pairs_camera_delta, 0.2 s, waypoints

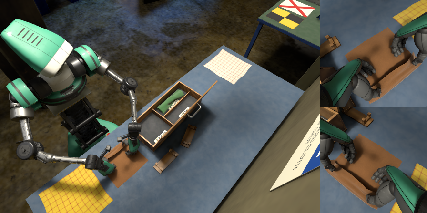R -312 335 1239, -26 -3 97, 69 70 20, 46, tips 15 16 124, 21 77 125, 4 77 126, -12 75 122, -28 80 109. L -218 260 1292, -58 23 78, -44 -89 -7, 46, tips 15 -17 124, 21 -77 126, 4 -79 126, -12 -77 122, -27 -80 109. Base. Camera 2069, 2 -57 -82

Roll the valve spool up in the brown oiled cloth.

R: position x=-1 y=+3 z=+0 rotation rx=-1.0 ry=+0.4 rz=-0.3 grip=-7 thumb thumb_x=+0 thumb_y=+8 thumb_z=-1 index index_x=+0 index_y=-4 index_z=-1 middle middle_x=+0 middle_y=-2 middle_z=-1 ring ring_x=+0 ring_y=-3 ring_z=+0 little little_x=+0 little_y=-6 little_z=+0 | L: position x=+2 y=+2 z=+2 rotation rx=-0.6 ry=+0.6 rz=-0.4 grip=-8 thumb thumb_x=+1 thumb_y=-8 thumb_z=-1 index index_x=+0 index_y=+5 index_z=-1 middle middle_x=+0 middle_y=+3 middle_z=-1 ring ring_x=+0 ring_y=+5 ring_z=+0 little little_x=+0 little_y=+6 little_z=+0 | base forward=+0 left=+0 turn_left=+0.0
